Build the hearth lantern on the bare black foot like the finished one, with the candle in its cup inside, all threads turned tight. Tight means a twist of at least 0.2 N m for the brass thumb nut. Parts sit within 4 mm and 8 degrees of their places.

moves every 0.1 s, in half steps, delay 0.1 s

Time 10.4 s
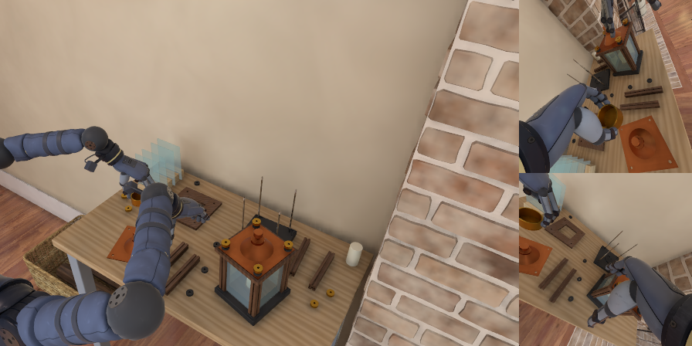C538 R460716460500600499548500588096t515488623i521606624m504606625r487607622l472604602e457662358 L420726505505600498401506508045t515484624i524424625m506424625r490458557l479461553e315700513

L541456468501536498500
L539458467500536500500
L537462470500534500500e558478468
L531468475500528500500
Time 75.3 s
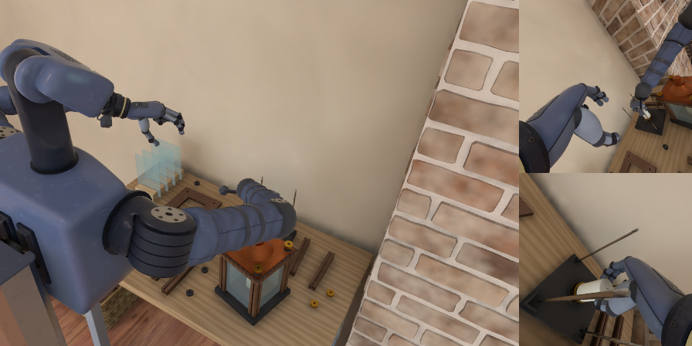C538 R523759525526597495535495593037t515520624i524572625m506572625r490542557l479540553e521674435 L443675513545588512414547478066t515494624i524413625m506413625r490459566l478461560e321653506

hold
hold
hold
R501500498
R503502500
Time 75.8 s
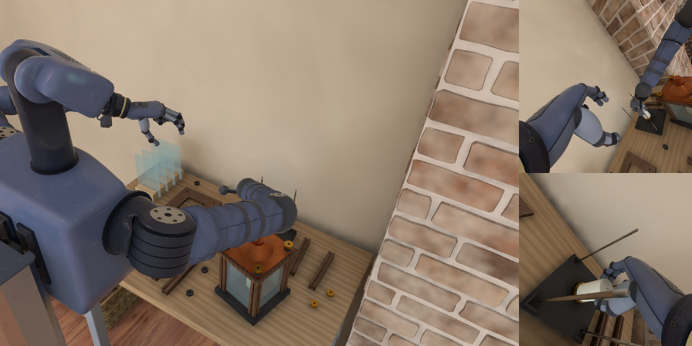C538 R523759525526597495535495593037t515520624i524572625m506572625r490542557l479540553e521674436 L443675513545588512414547478066t515494624i524413625m506413625r490459566l478461560e321653506

R504504501502500501500
R503504502
R503502500500500503500
R501502498
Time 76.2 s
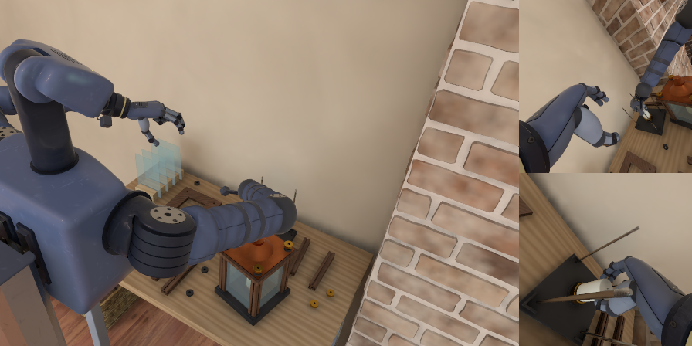C538 R523760525525597496535495593037t515520624i524572625m506572625r490542557l479540553e520674436 L443675513545588512414547478066t515494624i524413625m506413625r490459566l478461560e321653506

R501504498
R500506500e495496506
R499510502e492500507
R500514500
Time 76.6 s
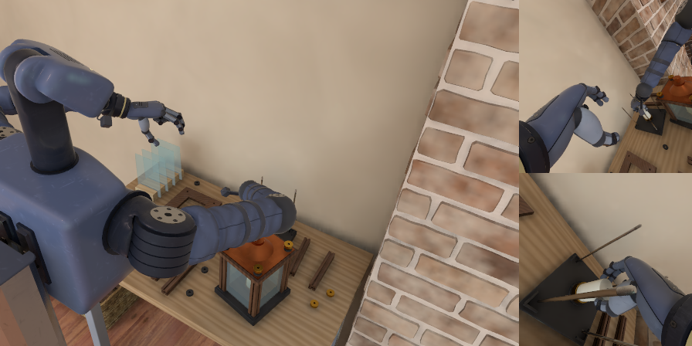C538 R523761525524597496535495593037t515520624i524572625m506572625r490542557l479540553e520674436 L443675513545588512414547478066t515494624i524413625m506413625r490459566l478461560e321653506

R500520497
R500522500
R500518500
R500508500
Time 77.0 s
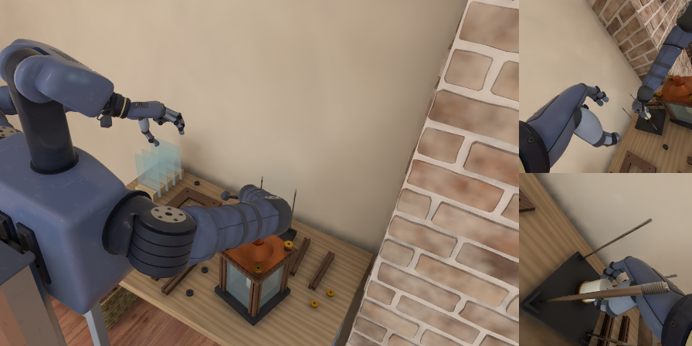C538 R524766525524597496535496593037t515520624i524572625m506572625r490542557l479540553e517677437 L443675513545588512414547478066t515494624i524413625m506413625r490459566l478461560e321653506

R498502499
hold
hold
hold
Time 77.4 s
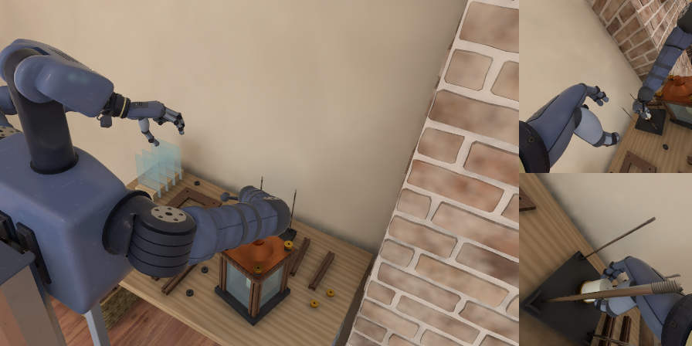C538 R523766525524597496535495593037t515520624i524572625m506572625r490542557l479540553e517678437 L443675513545588512414547478066t515494624i524413625m506413625r490459566l478461560e321653506

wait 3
R500500500t500509498i499495499m500496499l500499501
Rt501500500i500499500m500499500l500500501
Rt500499500i500502500m500502500l500501500
Rt500498500i500503500m500503500l500501500
Rt500497500i500504500m500504500
Rt500492500i500508500m500508500r500499502l501500501
Ri500508500m500508500r500499504l500500503
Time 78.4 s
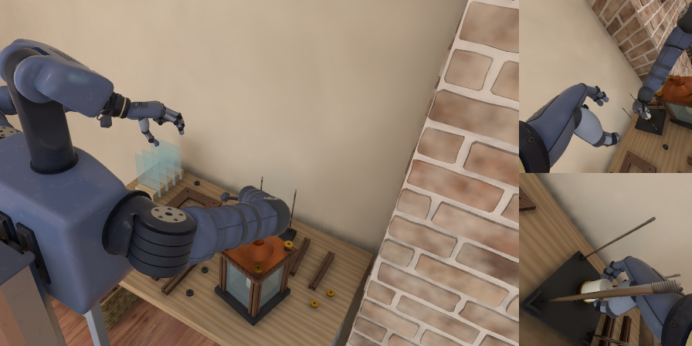C538 R523766525524597496535495593043t515517624i524575625m506575625r490542556l478540553e517678437 L443675513545588512414547478066t515494624i524413625m506413625r490459566l478461560e321653506

Rt500495500l501500503
Rr500499507l500500503
Rr500499505l500500503
R500496500r500499505l500500502
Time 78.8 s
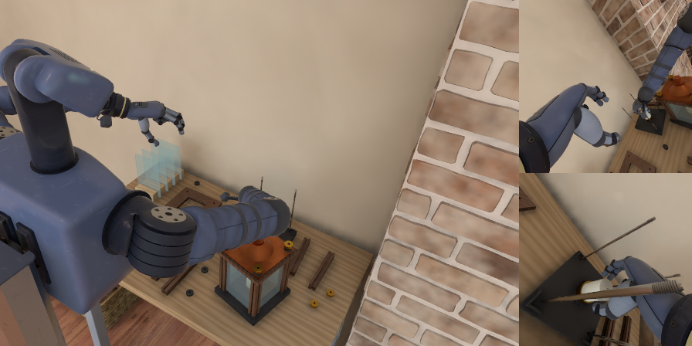C538 R523766525524597496535495593058t515510624i524583625m506583625r490541561l478540556e517678437 L443675513545588512414547478066t515494624i524413625m506413625r490459566l478461560e321653506

R500490500r500500502l501500502
R503478500501498498500
R506460499501494498500
R511438498501488496500l500499501
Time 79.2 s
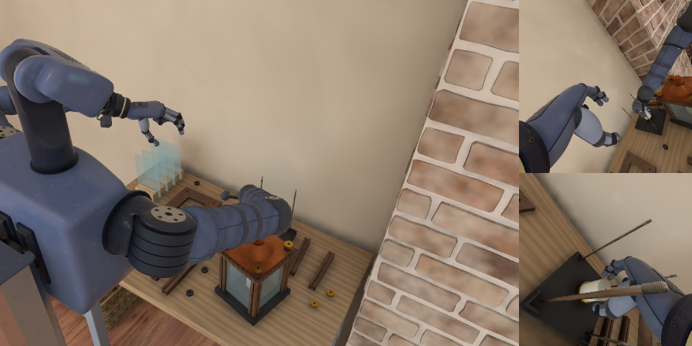C538 R524764525524597496535495594058t515510624i524583625m506583625r490540566l478540559e519676436 L443675514545588512414547478066t515494624i524413625m506413625r490459566l478461560e321653506

R518420499502482494500e543444482
R524410501503478492500e545438476
R529404501503474490500e543434472
R530402500503470490500e540432473
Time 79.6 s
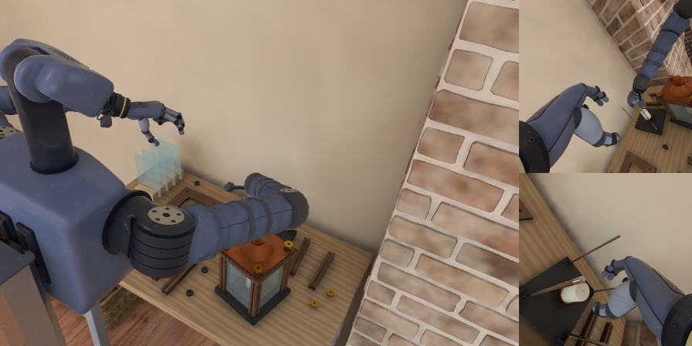C538 R527748525529596501522492597058t515510624i524583625m506583625r490540566l478539560e527666432 L443675513545588512414547478066t515494624i524413625m506413625r490459566l478461560e321653506

R529400501502470491500
R530402500502472491500
R530400500503470490500
R531402498503470490500e520432470 Le500498500
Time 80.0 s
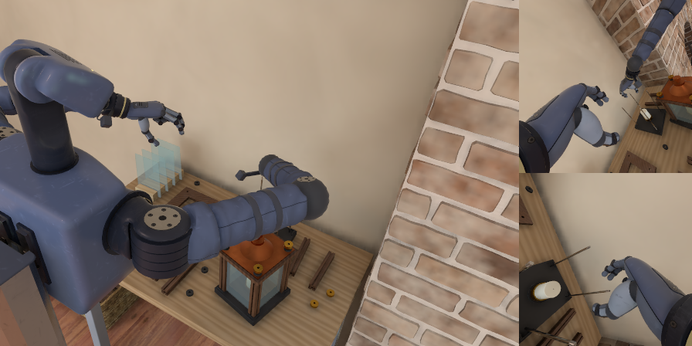C538 R535723526536593511497489599058t515510624i524583625m506583625r490540566l478539560e537648423 L443675513545588512414547478066t515494624i524413625m506413625r490459566l478461560e321653506

R532406497504472491500e515430469
R537416490504472491500
R546434474503470490500
R553458459503470490500
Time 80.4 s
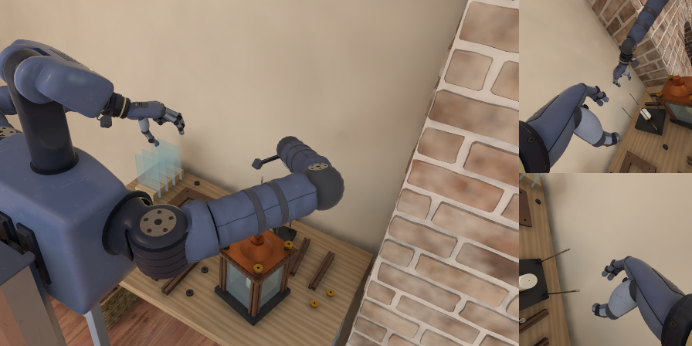C538 R543704525539589523474487596058t515510624i524583625m506583625r490540566l478539560e540634415 L443675513545588512414547478066t515494624i524413625m506413625r490459566l478461560e321653506

R560480445502474491500
R564494438503474492500e528526421
R564500433504472491500e530564413
R565508429503472490500e523572415
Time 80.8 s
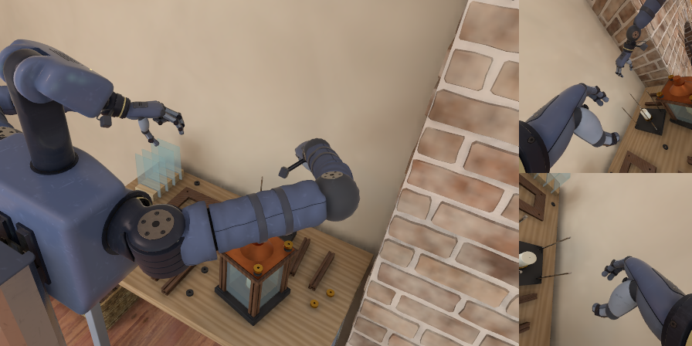C538 R555699513539586533454487588058t515510624i524583625m506583625r490540566l478539560e546639399 L443675513545588512414547478066t515494624i524413625m506413625r490459566l478461560e321653506

R560520430501470488500e511562428
R544536433503470490500e506550442
R525556436503470490500
R510574443504470488500
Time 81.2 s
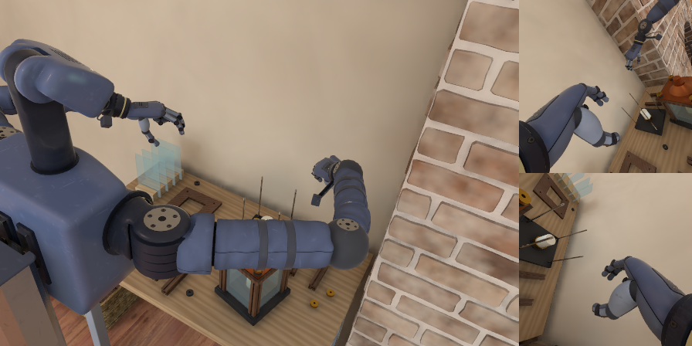C538 R566703499538583542438489578058t515510624i524583625m506583625r490540566l478539560e547649387 L443675513545588512414547478066t515494624i524413625m506413625r490459566l478461560e321653506

R502586444504470488500
R498588446503470490500
R496580452502472491500
R497568460502478491500e492528487
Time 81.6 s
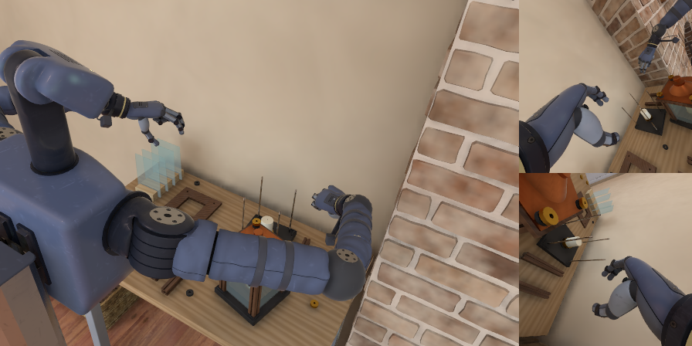C538 R567721487534579552421493561058t515510624i524583625m506583625r490540566l478539560e546660379 L443675513545588512414547478066t515494624i524413625m506413625r490459566l478461560e321653506

R497548473502484494500e495516494
R497528483502490497500
R499512492
hold
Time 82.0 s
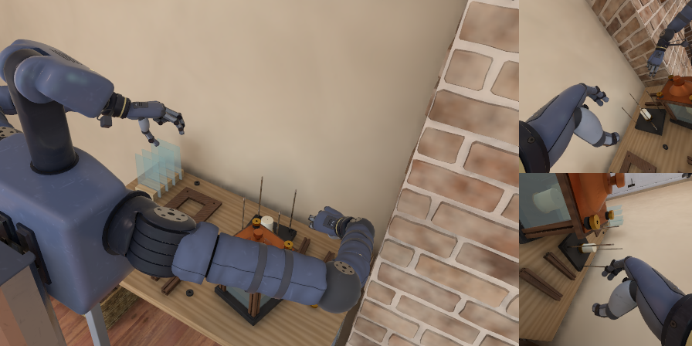C538 R566732481530576557414496551058t515510624i524583625m506583625r490540566l478539560e545665377 L443675513545588512414547478066t515494624i524413625m506413625r490459566l478461560e321653506

R500500500498500499500
hold
hold
hold
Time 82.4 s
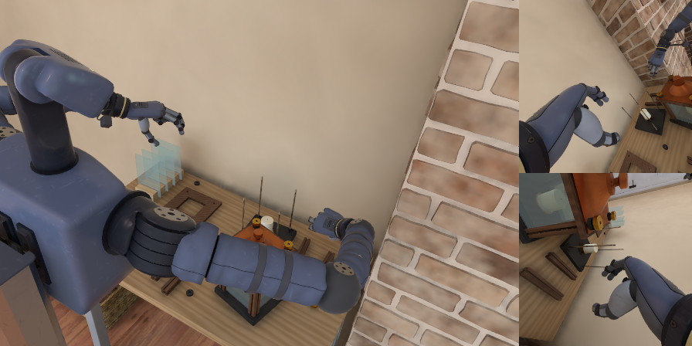C538 R566732481530576557414497551058t515510624i524583625m506583625r490540566l478539560e545665377 L443675513545588512414547478066t515494624i524413625m506413625r490459566l478461560e321653506

R500506500e500508500 L500508500e500508500
R500520500e500522500 L500520500e500522500
R500534500e500534500 L500532500e500534500
R499544502e499542502 L500542500e500542500
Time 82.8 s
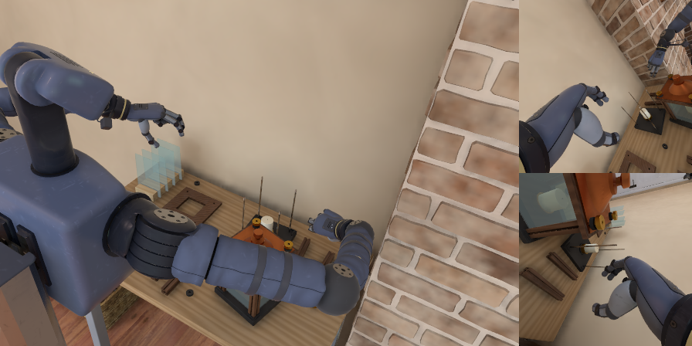C538 R566734481530576557414497551058t515510624i524583625m506583625r490540566l478539560e545667377 L443677513545588512414547478066t515494624i524413625m506413625r490459566l478461560e321655506

R500552500e498548503 L500554500e498546499
R500548500e499544502 L500550500e498542499
R500540500e500540500 L500542500e500540500
R500538500e500540500 L498536499e500540500
